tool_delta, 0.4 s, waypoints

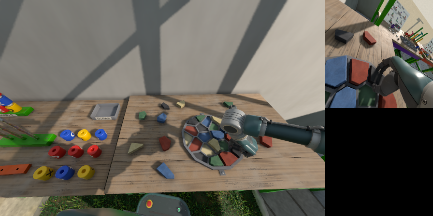R 358 519 206, 0 100 0, 94 0 -33, 38, tips 15 20 124, 24 74 125, 6 72 125, -10 41 62, -21 39 56. Base. Camera 549, 0 74 67, 100 0 0

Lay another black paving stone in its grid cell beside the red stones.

R500500491500500500503t500498500i499502500m500501500r500502495l500502496 B500500500
